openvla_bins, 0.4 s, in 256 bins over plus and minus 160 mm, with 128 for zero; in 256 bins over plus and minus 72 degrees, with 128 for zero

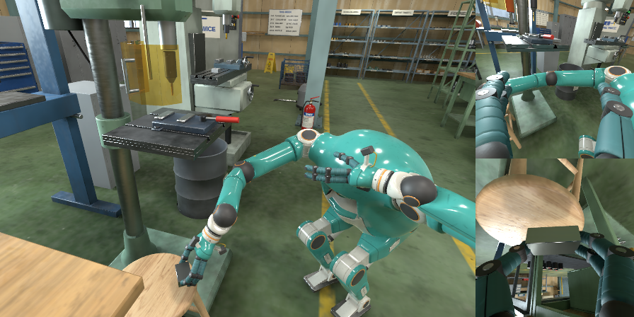R -169 362 828, -56 81 18, 35 43 -83, 63, tips 0 -42 145, 12 38 146, -12 38 146. L 253 13 754, -66 -26 71, 75 -33 58, 126, tips 0 75 145, 12 -74 147, -12 -74 147. Camera 1241, 3 -90 -44

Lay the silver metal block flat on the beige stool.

72 140 150 128 112 120 98 128 128 128 128 128 128 128 128 128 128 128 128 128 128 128 255 128 128 128 128 128 128 128 128 128
